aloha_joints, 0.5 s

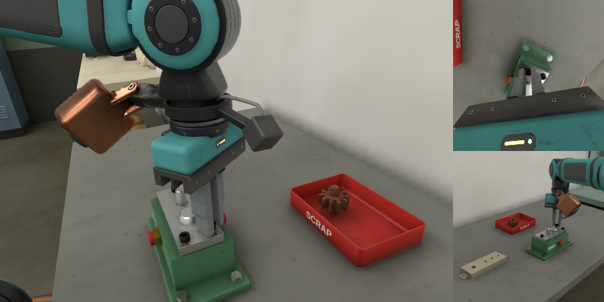R joints 45 -9 109 0 80 -162, 414 -359 93, -1 0 -100, -90 -44 1, 12. Camera 279 -635 323, 47 78 -42, 84 -54 -7
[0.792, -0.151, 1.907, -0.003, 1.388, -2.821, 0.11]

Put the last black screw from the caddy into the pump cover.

[0.793, -0.152, 1.910, -0.004, 1.385, -1.577, 0.00]
